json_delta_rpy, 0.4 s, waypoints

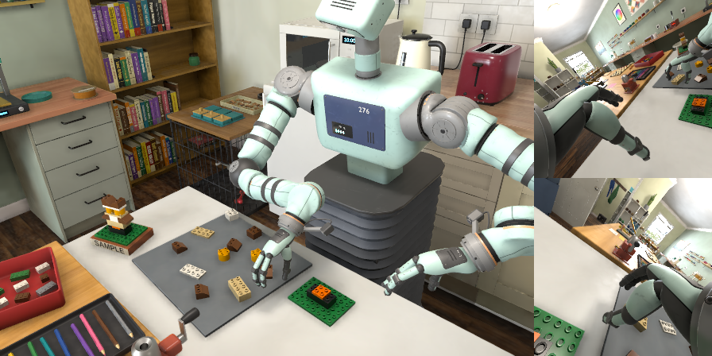R 512 61 74, 28 12 -95, 95 -15 26, 53, tips 13 6 104, 17 70 105, 4 74 105. L 465 357 200, 10 -40 -91, -82 48 -30, 81, tips 13 10 103, 18 -89 104, 3 -90 105. Base. Camera 1036 581 739, -62 -62 -48, -69 72 -5

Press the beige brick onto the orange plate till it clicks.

{"right": {"position": {"x": 35.4, "y": -82.9, "z": -19.4}, "rotation": {"roll": 12.1, "pitch": 12.9, "yaw": -5.9}, "grip": 0.60, "thumb": {"thumb_x": -0.6, "thumb_y": 1.8, "thumb_z": -0.1}, "index": {"index_x": 0.0, "index_y": 0.0, "index_z": -0.3}, "middle": {"middle_x": 0.0, "middle_y": -3.5, "middle_z": -0.5}}, "left": {"position": {"x": -0.1, "y": 0.2, "z": 0.0}, "thumb": {"thumb_x": 0.0, "thumb_y": -0.1, "thumb_z": 0.0}, "index": {"index_x": 0.0, "index_y": 0.1, "index_z": 0.0}, "middle": {"middle_x": 0.0, "middle_y": 0.1, "middle_z": 0.0}}, "base": {"forward": 0.1, "left": 0.2, "turn_left": 0.0}}
